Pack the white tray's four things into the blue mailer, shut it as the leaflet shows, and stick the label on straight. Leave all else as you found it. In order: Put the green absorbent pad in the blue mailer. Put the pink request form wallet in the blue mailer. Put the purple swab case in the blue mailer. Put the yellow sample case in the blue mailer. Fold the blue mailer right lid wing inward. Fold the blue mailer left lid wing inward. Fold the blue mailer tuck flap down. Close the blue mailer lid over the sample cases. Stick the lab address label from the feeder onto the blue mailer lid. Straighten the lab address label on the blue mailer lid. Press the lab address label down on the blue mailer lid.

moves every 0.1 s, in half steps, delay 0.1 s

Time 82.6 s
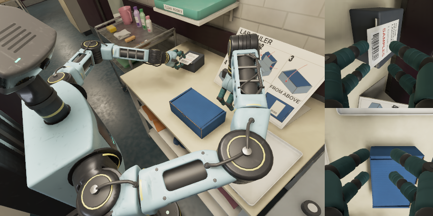C547 R545624361500600500418500443022t519483631i519521631m481521631r481480631e524585289 L504644475558556559539417540025t519521631i519479631m481479631r481521631e398592441

R499500496t500505500i500495500m500495500r500505500 L501498497
Rt500505500i500495500m500495500r500505500
Rt500506500i500495500m500495500r500505500
Rt500506500i500495500m500495500r500505500
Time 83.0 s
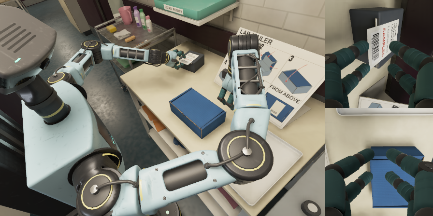C547 R545624361500600501418500443010t519489631i519515631m481515631r481485631e524585288 L504644475558556559539417540025t519521631i519479631m481479631r481521631e398592441

Rt500506500i500495500m500495500r500505500
Rt500505500i500495500m500495500r500505500
Ri500495500m500495500r500505500
Ri500495500m500495500r500505500 L503504501
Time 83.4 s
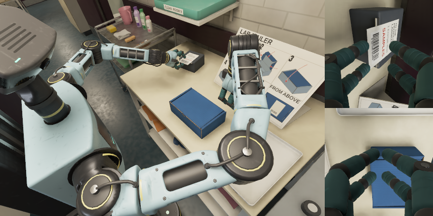C547 R545624361500600500418500443000t519495631i519511631m481510631r481490631e524585288 L504644475558556559539417540025t519521631i519479631m481479631r481521631e398592441

Ri500495500m500495500r500505500 L507518507
Rt500503499i500497499m500497499r500503499 L515528514
Rt500504498i500494498m500495498r500505498 L518528519
L516520516
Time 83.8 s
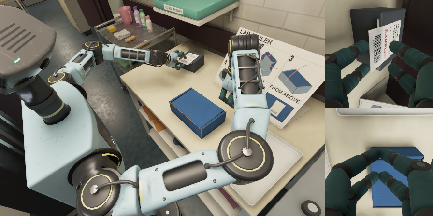C547 R545624361500600500418500443000t519495632i519508632m481507631r481493631e524585288 L506648477558556559539417540025t519521631i519479631m481479631r481521631e401594440

Ri500494497
hold
L499498498
hold
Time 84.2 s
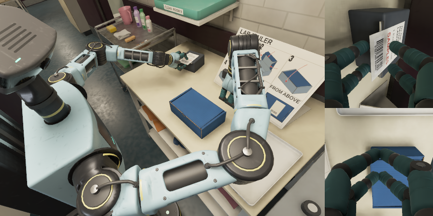C547 R545624361500600501418500443000t519496631i519508631m481507631r481494631e524585288 L507649478558556559539417540025t519521631i519479631m481479631r481521631e402595440

Ri500495498
Lt500495500i500505500m500505500r500495500
hold
R499498498 Lt500495500i500505500m500505500r500495500
Rt500502499 Lt500495500i500505500m500505500r500495500
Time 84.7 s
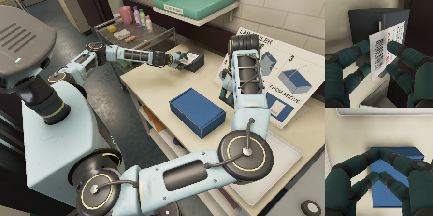C547 R545624361500600500418500443000t519496631i519508631m481507631r481494631e524585288 L507649478558556559539417540016t518516631i519484631m481484631r481517631e402595440

Ri500496498 Lt500495500i500505500m500505500r500495500
Lt500495500i500505500m500505500r500495500
Lt500495500i500505500m500505500r500495500
Rt500502498 Lt500495500i500505500m500505500r500495500
